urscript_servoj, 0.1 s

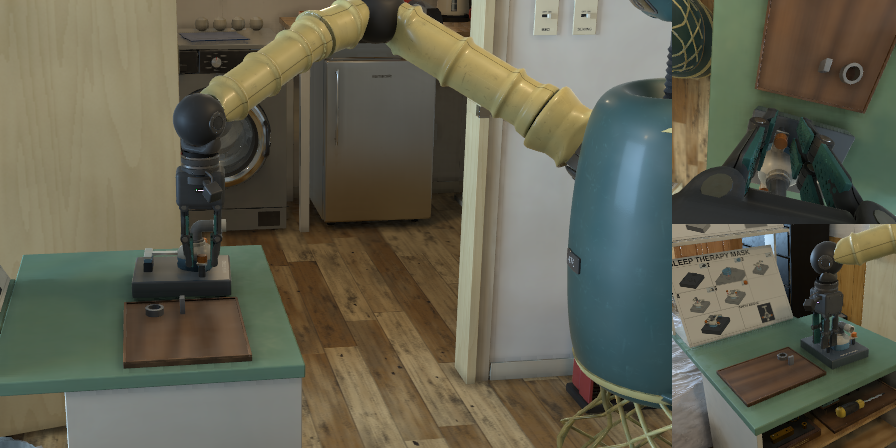R joints 124 29 51 91 -60 -71 -43, 811 -135 81, 1 0 -100, 100 -1 1, 28. Torso joints 483. Camera 793 1699 683, -11 -95 -29, -99 11 1
servoj([2.1616, 0.5043, 0.8841, 1.5942, -1.0424, -1.2311, -0.7457])
rq_move(191)
set_torso([0.483])

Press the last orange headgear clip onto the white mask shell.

servoj([2.1646, 0.5037, 0.8845, 1.5942, -1.0406, -1.2332, -0.7458])
